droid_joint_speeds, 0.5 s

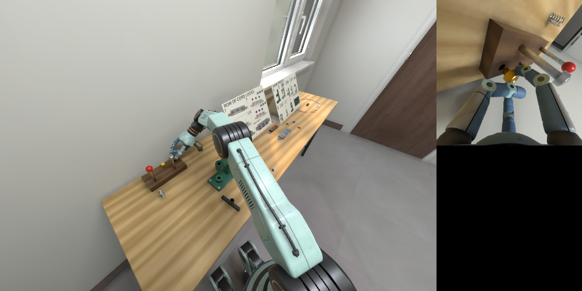R joints 13 55 48 50 83 -118, 634 33 66, 0 74 -67, 0 67 74, 27, tips 0 22 120, 19 9 151, -20 9 151. Torso joints 143. Base. Head -35 42. Camera 52 162 640, 60 -43 -67, -58 -82 0

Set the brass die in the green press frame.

[0.02, -0.13, 0.23, 0.04, -0.17, 0.13, 0.92, 0.000, 0.000, 0.000, 0.000, 0.000, 0.000, 0.000, 0.000, 0.000, 0.000, 0.000, 0.000, 0.000, 0.00, 0.00]
